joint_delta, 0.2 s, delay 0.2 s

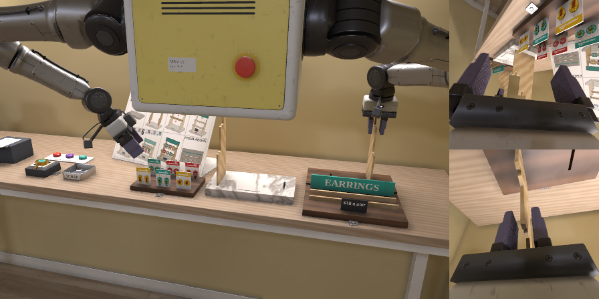R joints 61 63 -75 102 68 -74 42, 514 -382 189, 17 -1 -99, 3 100 -1, 24. L joints 31 93 -80 135 65 -22 -19, 266 324 155, 26 -51 -82, 89 45 0, 94. Torso joints 587. Base. Camera -703 -172 508, 92 21 -32, 23 -97 0

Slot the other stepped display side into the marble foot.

R499499500499499501500476
